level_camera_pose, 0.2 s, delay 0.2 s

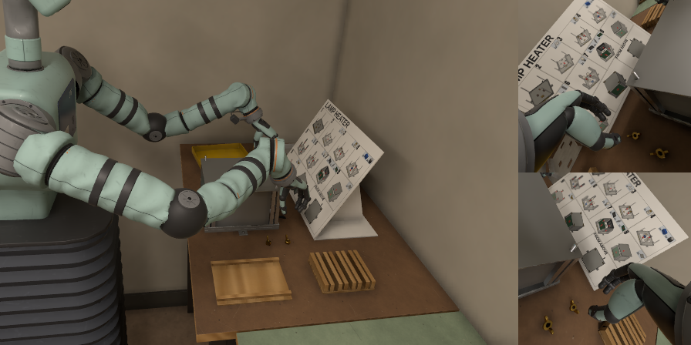R 131 599 968, -2 100 -1, 84 2 54, 31, tips 13 18 104, 20 61 105, 5 61 105. L 66 600 1300, -2 100 0, -98 -2 19, 32, tips 13 -17 104, 20 -61 105, 6 -61 105. Base. Camera 708, 4 46 89, 100 -8 0
R533650492498600499584502554031t500500500i500500500m500500500 L516650575498600500402498519032t500500500i500500500m500500500 B500500500

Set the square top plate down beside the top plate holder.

R528632490500599490577507563031m500501500 L512632575495599510405493530032
